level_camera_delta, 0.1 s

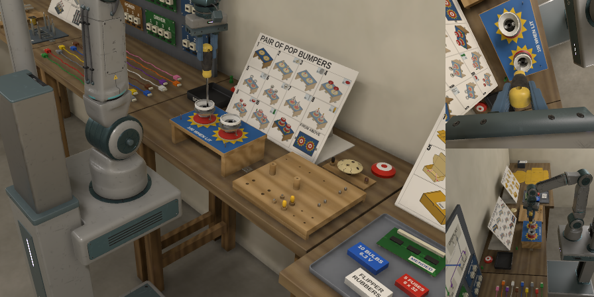R -40 556 1401, 0 100 4, -90 2 -43, 31. Base. Camera 821, 1 53 85, 100 -1 0

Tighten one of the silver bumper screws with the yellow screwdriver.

R499501499500535500491 B500500500
